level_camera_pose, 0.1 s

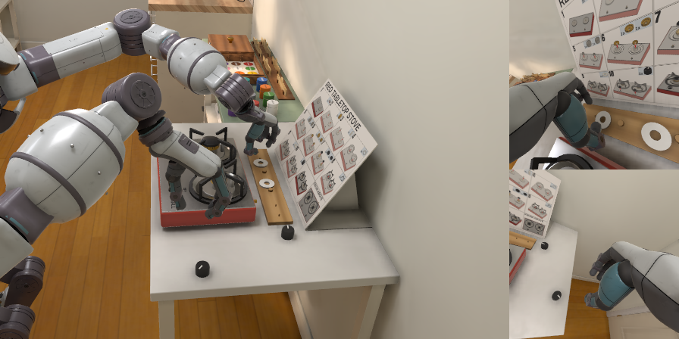R -71 605 810, 0 100 0, 98 0 -18, 43, tips 22 26 153, 33 90 154, 9 89 154. L 79 782 1350, 0 100 0, -64 0 -77, 30, tips 24 -24 134, 25 -93 136, 9 -55 93. Base. Camera 843, 4 53 84, 100 -8 0
R482651453500600500598500482043t500500500i500500500m500500500 L520695588500600500436500423030t500500500i500500500m500500500 B500500500

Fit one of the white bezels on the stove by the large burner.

Rt500501500 L520699587500600500436500423030
